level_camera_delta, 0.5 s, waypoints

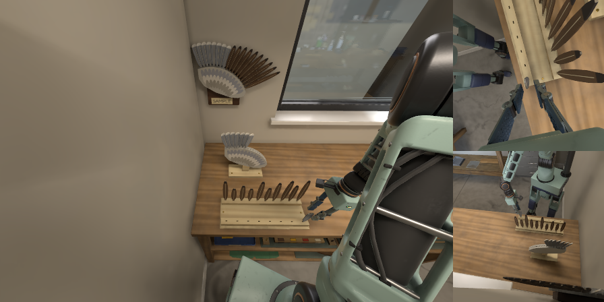R 362 613 261, -18 98 0, 1 0 100, 30. Base. Head 24 45. Camera 737, 0 71 71, 100 0 0

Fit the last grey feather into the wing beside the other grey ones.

R501510500500500500500 B500500500
